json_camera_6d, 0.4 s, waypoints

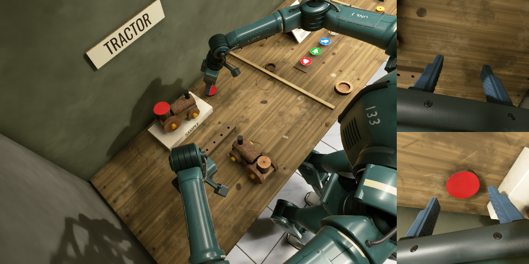R 46 -196 1004, -11 42 90, -28 86 -43, 75. L 6 158 709, 15 48 87, -75 63 -22, 58. Base. Camera 827, -16 -48 -86
{"right": {"position": [0.046, -0.196, 1.004], "rotation": [0.954, 0.298, -0.025, -0.279, 0.858, -0.432], "gripper": 0.075}, "left": {"position": [0.006, 0.158, 0.709], "rotation": [0.649, 0.613, -0.451, -0.746, 0.628, -0.219], "gripper": 0.058}, "base": [0.000, 0.000, 0.000]}

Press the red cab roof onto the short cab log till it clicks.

{"right": {"position": [0.046, -0.187, 1.017], "rotation": [0.954, 0.299, -0.025, -0.280, 0.858, -0.431], "gripper": 0.075}, "left": {"position": [0.006, 0.158, 0.709], "rotation": [0.649, 0.613, -0.451, -0.746, 0.628, -0.219], "gripper": 0.058}, "base": [0.000, 0.000, 0.000]}
